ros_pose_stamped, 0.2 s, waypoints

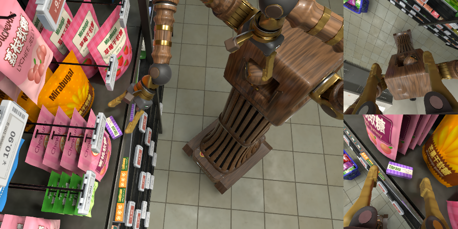R 626 -193 1352, 78 -8 -62, -11 -99 0, 100. L 299 7 1599, 0 0 -100, 0 -100 0, 100. Camera 715 194 2208, -24 -31 -92, -77 64 -1
right_pose: {position: {x: 0.6263, y: -0.1930, z: 1.3524}, orientation: {x: 0.898, y: -0.047, z: 0.437, w: 0.024}}
right_gripper: {position: 0.1000}
left_pose: {position: {x: 0.2986, y: 0.0072, z: 1.5988}, orientation: {x: -1.000, y: -0.001, z: 0.000, w: 0.002}}
left_gripper: {position: 0.1000}

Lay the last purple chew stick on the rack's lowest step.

right_pose: {position: {x: 0.6496, y: -0.1964, z: 1.3432}, orientation: {x: 0.898, y: -0.050, z: 0.437, w: 0.026}}
left_pose: {position: {x: 0.2991, y: 0.0074, z: 1.5987}, orientation: {x: -1.000, y: -0.001, z: 0.000, w: 0.001}}
